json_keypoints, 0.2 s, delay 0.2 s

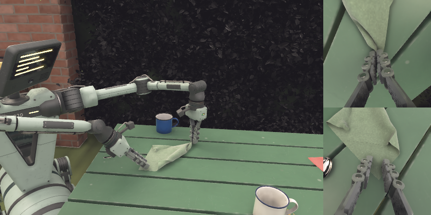R 467 329 23, 20 64 -74, 96 -30 -1, 22. L 472 605 32, 0 0 -100, -100 0 0, 2. Camera 1118 -103 553, -73 58 -36, 62 78 1
{"right": {"points": [443.9, 252.0, 111.4, 447.2, 335.5, 22.8, 487.4, 323.1, 22.6]}, "left": {"points": [471.8, 605.7, 151.6, 461.1, 605.3, 31.6, 482.9, 605.4, 31.6]}}

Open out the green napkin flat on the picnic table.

{"right": {"points": [446.0, 250.1, 109.4, 448.1, 332.5, 19.7, 488.5, 320.8, 19.8]}, "left": {"points": [470.9, 605.4, 149.0, 461.2, 605.3, 29.0, 481.2, 605.2, 29.1]}}
